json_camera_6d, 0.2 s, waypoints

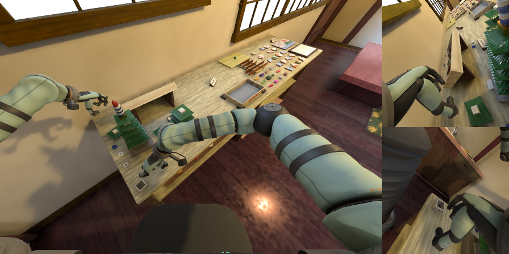R -141 179 510, 0 60 80, -89 37 -28, 32, tips 13 9 91, 13 70 91, 5 36 62. L -398 -79 572, 3 60 80, -33 76 -56, 22, tips 14 -16 91, 13 -63 92, 5 -36 62. Base. Head 0 46. Camera 596, 0 -60 -80
{"right": {"position": [-0.141, 0.179, 0.510], "rotation": [0.464, 0.707, -0.533, -0.886, 0.370, -0.280], "gripper": 0.032, "thumb": [0.013, 0.009, 0.091], "index": [0.013, 0.070, 0.091], "middle": [0.005, 0.036, 0.062]}, "left": {"position": [-0.398, -0.079, 0.572], "rotation": [0.943, 0.248, -0.224, -0.333, 0.760, -0.559], "gripper": 0.022, "thumb": [0.014, -0.016, 0.091], "index": [0.013, -0.063, 0.092], "middle": [0.005, -0.036, 0.062]}, "base": [0.000, 0.000, 0.000], "head": [-0.001, 0.798]}

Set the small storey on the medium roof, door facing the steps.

{"right": {"position": [-0.191, 0.210, 0.505], "rotation": [0.702, 0.572, -0.424, -0.712, 0.560, -0.423], "gripper": 0.031, "thumb": [0.013, 0.009, 0.091], "index": [0.013, 0.069, 0.091], "middle": [0.005, 0.036, 0.062]}, "left": {"position": [-0.417, -0.016, 0.645], "rotation": [0.827, 0.448, -0.340, -0.562, 0.663, -0.494], "gripper": 0.022, "thumb": [0.013, -0.015, 0.091], "index": [0.013, -0.063, 0.092], "middle": [0.005, -0.036, 0.062]}, "base": [0.000, 0.000, 0.000], "head": [0.004, 0.806]}
